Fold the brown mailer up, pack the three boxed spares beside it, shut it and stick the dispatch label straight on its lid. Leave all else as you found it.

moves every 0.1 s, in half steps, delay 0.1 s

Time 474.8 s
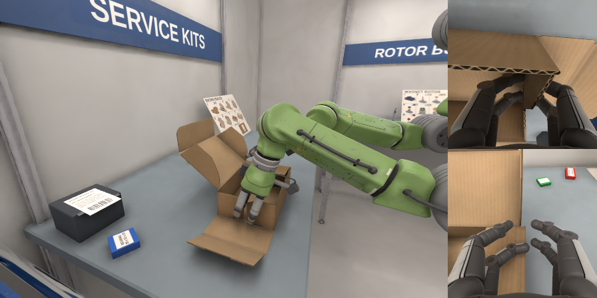C518 R527563419426559532540500592029t518477647i518522647m482523646r482504631e647536389 L513582364474596509461498408000t517512644i518498640m482497641r482510644e588542315

R490508508499500497500r500440520 L491508506498500499500
Rr500435521
Rr500445509 L493508507
Rr500480498 Li500507497
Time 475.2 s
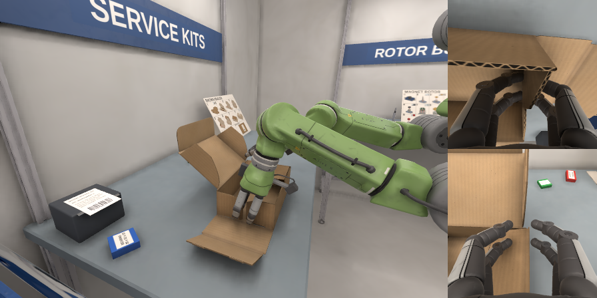C518 R526563419427560532539499592029t518477647i518522647m482523646r482459650e646536389 L512582364474596508462497408000t517509644i518496641m482496641r482510644e587542315

Rr500499499 Lt499487493
Rr500511500 Li500508497
Rr500519501
Rm500499500r500523500 L503508499501500498500t500487492
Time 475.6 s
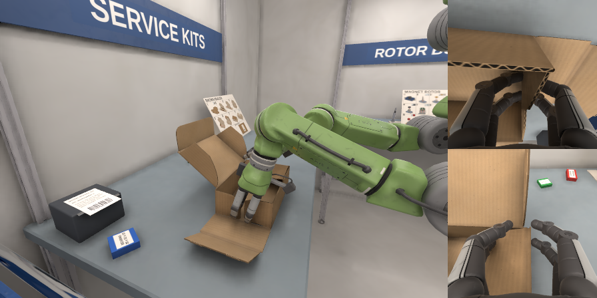C518 R525564420426559532539499592029t518477647i518522647m482523646r482444648e647537390 L512582365474596508461497408000t516509644i518495641m482496641r482510644e588542315

R500502500r500524499
Rr500522498
Rr500519497
Rm500498500r500516497
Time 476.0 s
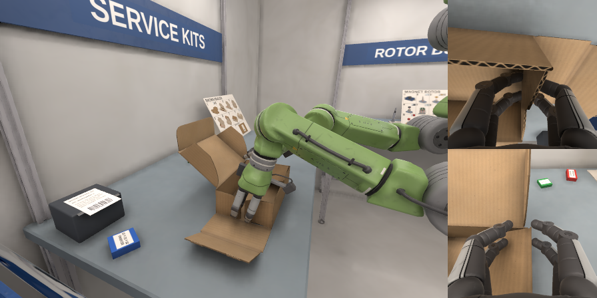C518 R525564420426559532539499592029t518477647i518522647m482524647r482467648e647537389 L512582365474596509461498408000t516508643i518495641m482496641r482510644e588542315

Rr500513497
Rm500497500r500510498
R502502501500500500500r500509498
hold
